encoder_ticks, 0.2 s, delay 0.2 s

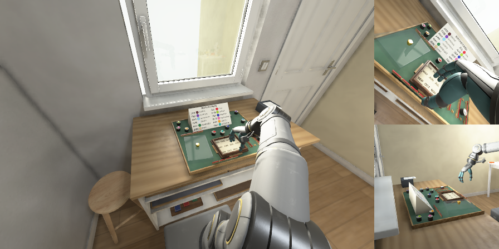R joints 42 -18 -5 117 24 61 -56, 323 -183 153, -9 0 -100, 100 1 -9, 50, tips 13 8 105, 18 70 106, 3 70 105. Torso joints 385. Base. Camera 21 134 569, 75 -22 -63, -28 -96 0
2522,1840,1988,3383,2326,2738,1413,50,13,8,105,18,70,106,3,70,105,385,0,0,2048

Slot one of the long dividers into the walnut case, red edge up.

2473,1840,2084,3562,2314,2554,1489,16,13,25,105,18,52,106,3,52,105,385,0,0,2048
